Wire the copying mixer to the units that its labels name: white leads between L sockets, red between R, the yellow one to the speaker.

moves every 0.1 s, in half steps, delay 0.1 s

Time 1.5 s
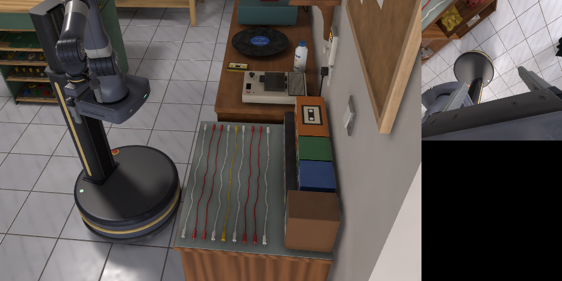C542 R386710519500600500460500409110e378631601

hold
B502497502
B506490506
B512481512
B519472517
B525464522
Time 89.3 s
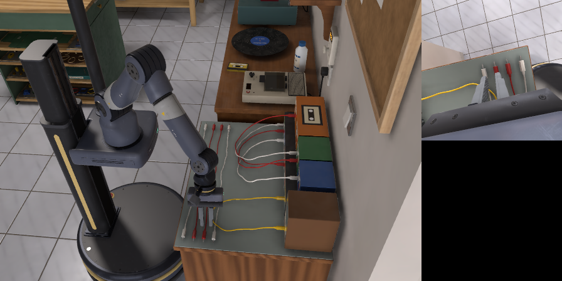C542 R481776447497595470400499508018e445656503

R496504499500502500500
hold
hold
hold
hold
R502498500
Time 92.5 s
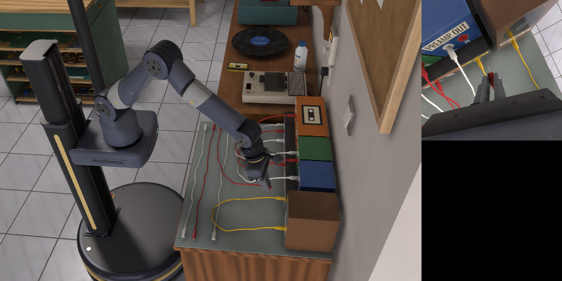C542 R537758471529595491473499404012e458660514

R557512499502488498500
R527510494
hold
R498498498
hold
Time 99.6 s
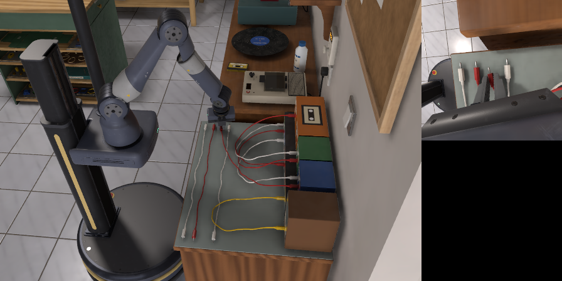C542 R498782577499595530600500503012e459652555

R548436454500562500500
R560454445500574500500
R568474441500578500500
R570490443500576500500
R570496443500576498500
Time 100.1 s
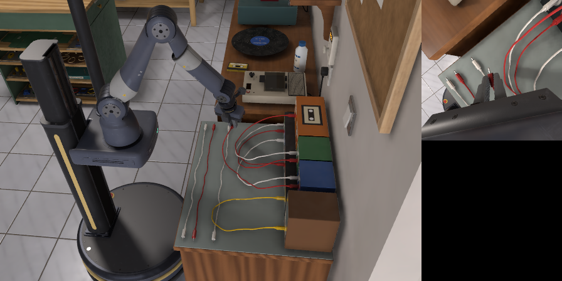C542 R514772563517595524581500441012e454648549

R568498445500578498500
R568500445500578500500
R570500445500576500500
R574504444500576500500
R581514445500576498500
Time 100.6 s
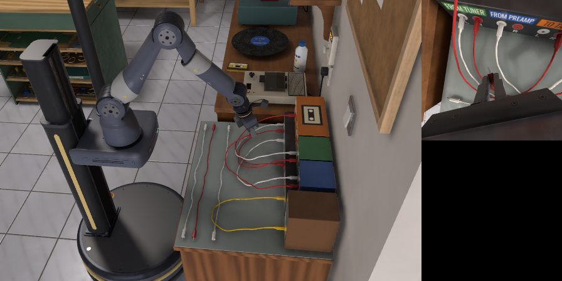C542 R531772550529595509530500405012e459651547

R582526453498570498500
R569534470500546500500
R548536486500520500500
R524524495
hold
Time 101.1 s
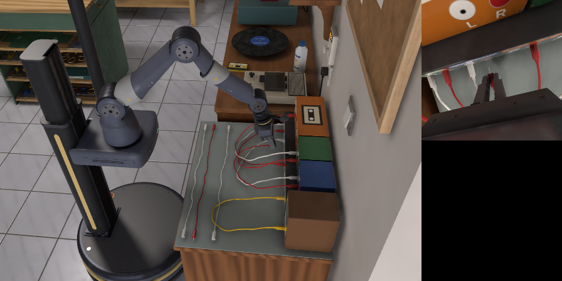C542 R549780541530595495488499401012e471664546

R498498500
hold
hold
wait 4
R507494496502500502500
R517492494503500504500
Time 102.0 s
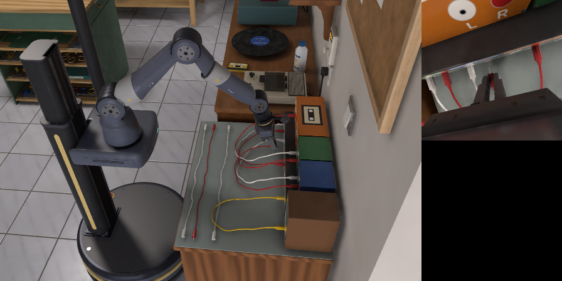C542 R550781541530595495488499401012e472665547

R519496494
R516498497
R516498497500500498500
R518498496
R520496498499500496500
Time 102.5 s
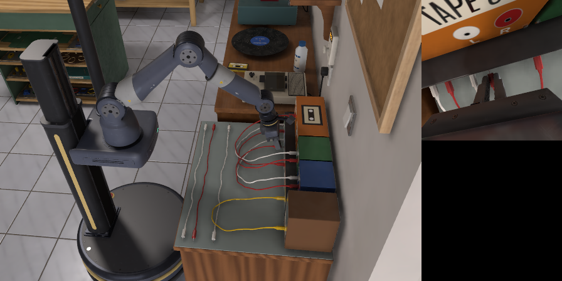C542 R555780540528596496488500401012e475669546

R520496496
R522496498499500494500
R522496498
R516496497
R514496497
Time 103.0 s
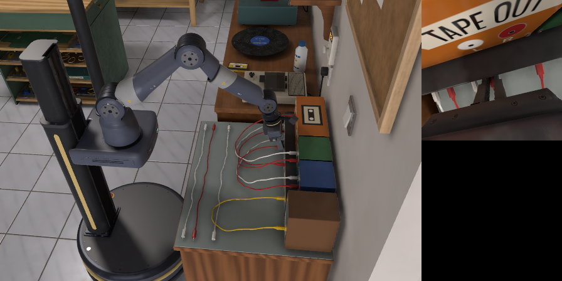C542 R557780540528596496488499401012e476670546

R506496499501500496500
R496496499500500498500
R494496499500500500500
hold
hold
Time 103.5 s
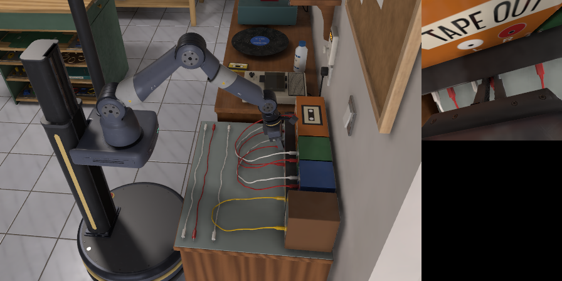C542 R557780540528596496488500401012e475670546

R496496499500500500510
R496496499500500500506
hold
hold
R496496501
R484474503500498500500
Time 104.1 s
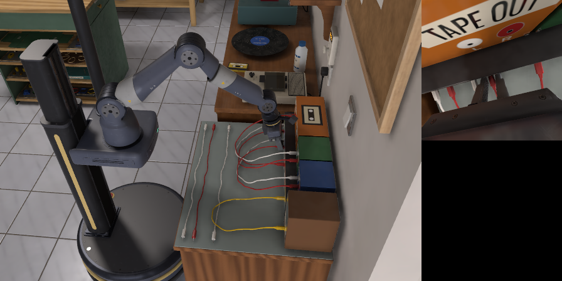C542 R556780540528596496488500401018e475669546

R469454506500490500500
R440458527500464498500
R414476548500438498500
R410490561500424500500
R417496564502420500500
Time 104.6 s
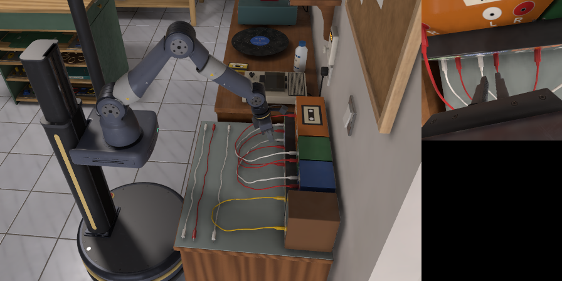C542 R541772548528596505521499402018e464656547

R425500564502422500500
R427498564502422500500
R425500564500420500500
R423500565502420500500
R422504569502422500500
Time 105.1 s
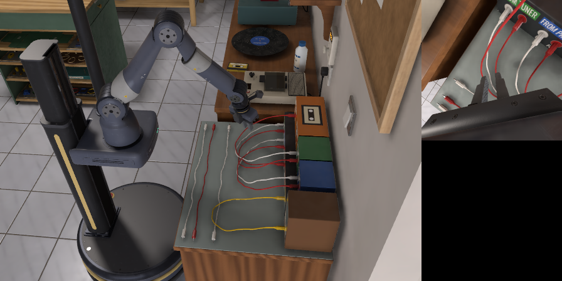C542 R523772564519596523577500436018e458651550

R423514571502426500500
R440526557500446500500
R461532539500468500500
R479524519502484502500
hold
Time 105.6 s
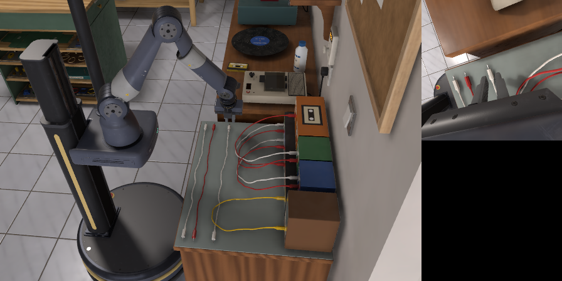C542 R506777580504595530599500486018e458651556

R500498498500500500500
hold
hold
R498530500
R498556500500502500500
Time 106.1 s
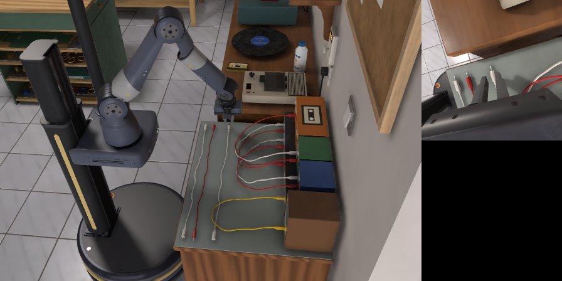C542 R506779580503595530599500488018e460653557

R500550500
R500522498500500500482
R498508498
hold
hold
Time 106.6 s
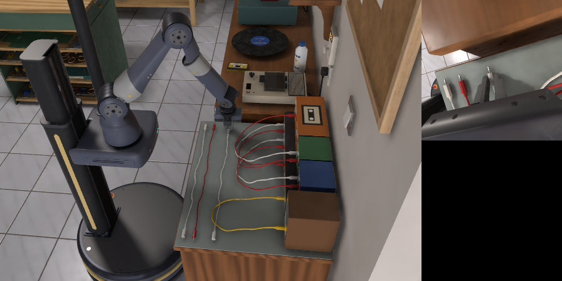C542 R506788581503595530599501488012e465657558

R500496498
R501476494500506498500
R505452485500516498500
R520428469500536500500
R537420454500554500500
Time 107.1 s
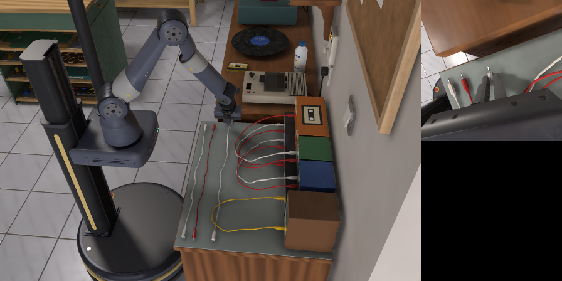C542 R507781578506595530598500479011e461654557

R554430442500564500500
R565448438500568500500
R570462435500570500500
R571470437500570500500
R573472436500570500500
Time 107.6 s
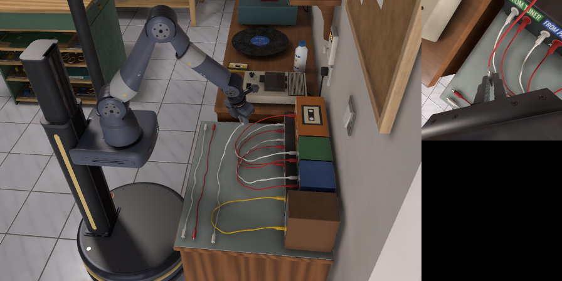C542 R523766563522595521568500426011e454647550

R573474436500570498500
R576472433500572498500
R581474435500570500500
R586478440500566500500
R590488449500558498500
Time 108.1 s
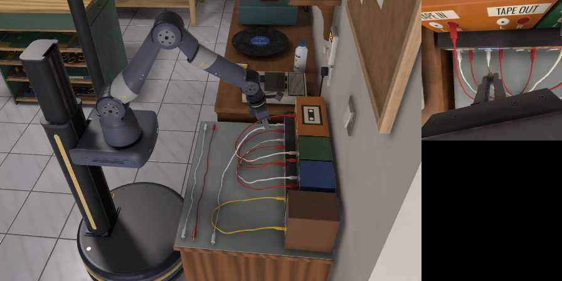C542 R545759545530595503509500400011e459651547

R573502469498534498500
R554512485
R526510497
hold
R498496500
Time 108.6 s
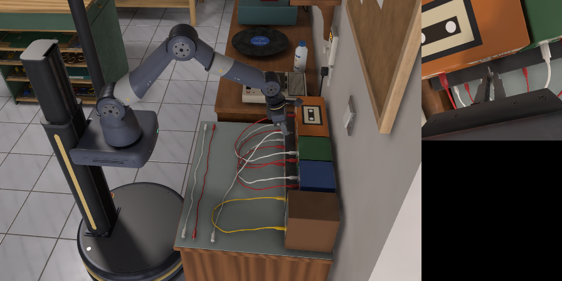C542 R560760539530595496488499401011e469662546

R498498500502500500500
hold
hold
R508496498500500502500
R516494497499500504500
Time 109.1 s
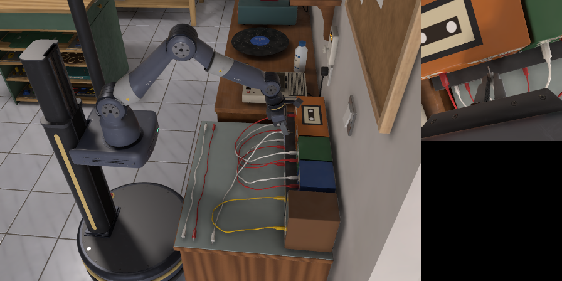C542 R560760539530595496488500401011e469661545

R516498497
R516498499
R516498497500500498500
R516498497499500496500
R520498498501500494500
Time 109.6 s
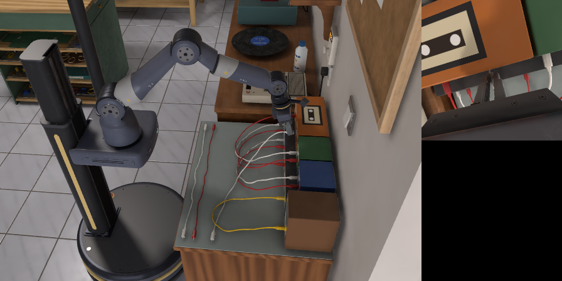C542 R564760539528596495488499401012e472666545

R522496498
R524496497
R524498497
hold
hold
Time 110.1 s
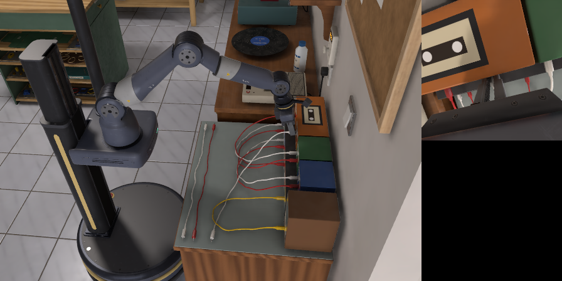C542 R566760538528596496488499401011e474668545

R506496499
R498496500499500496500
R496496501
R496496501500500500500
hold
hold
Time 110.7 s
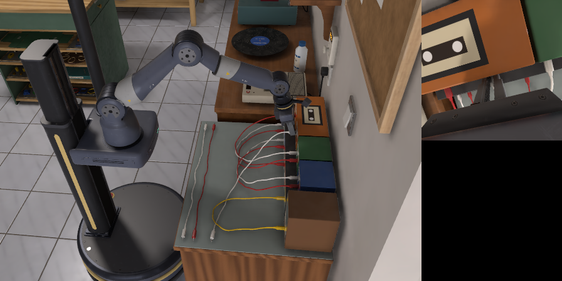C542 R566760538529596495488499401011e473667545

R496496501500500500510
R496496501500500500507
hold
R498500498
R496496499
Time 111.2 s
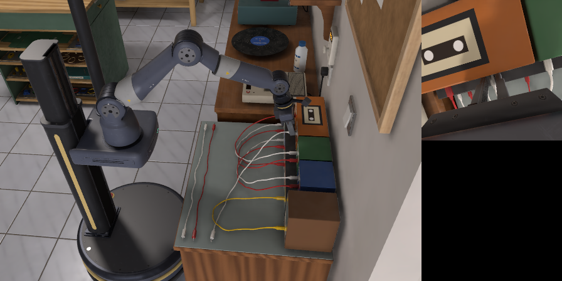C542 R566760539529596495488499401018e473667545

R485476499
R467458501
R432464498
R402484489500506500500
R395502456500522500500
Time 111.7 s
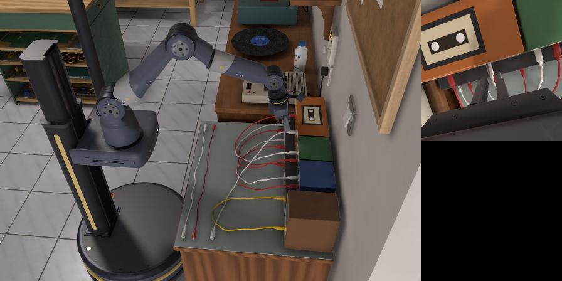C542 R559754539529596495488499401018e467659545

R407512423500536500500
R419518402500546500500
R425520395500552500500
R429522392500554500500
R431520392500556500500
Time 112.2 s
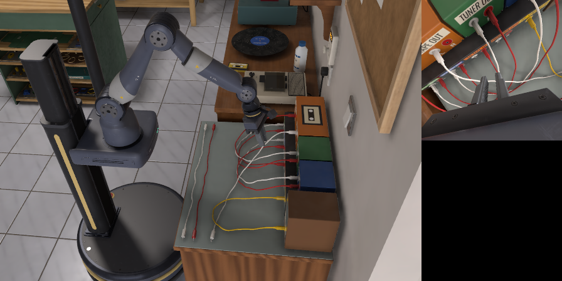C542 R534757519526595486455499411018e454648539

R431520392500560500500
R431520392498560500500
R431520392498560500500
R431520394498560500500
R431522394498560500500
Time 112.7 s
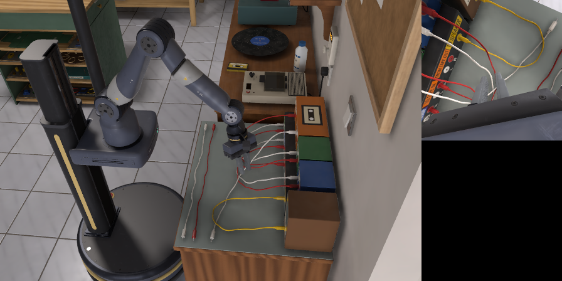C542 R516763490515595474415499447018e451648528

R431522392498558500500
R429520394500556500500
R432522396500552500500
R434528399498548500500
R440534406498542500500
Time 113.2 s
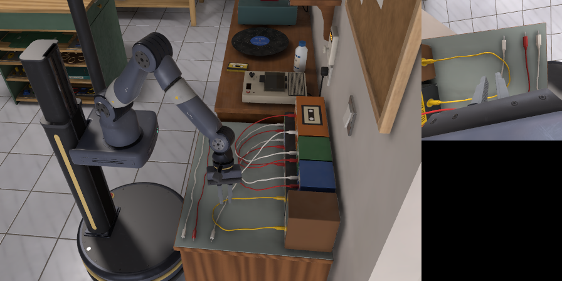C542 R495770459499595470400499502018e449654510

R455538430498528500500
R473538457498514500500
R488524480498506500500
hold
hold
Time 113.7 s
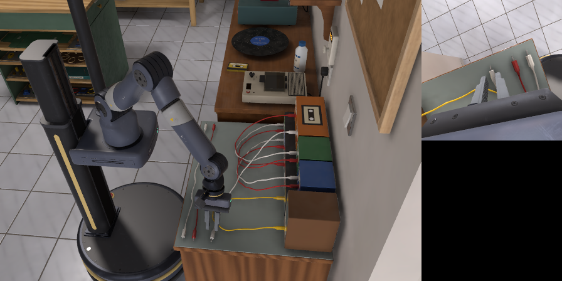C542 R487778445493595470402499521018e450660502

hold
hold
R500530500
R500558500500498500500
R500550500
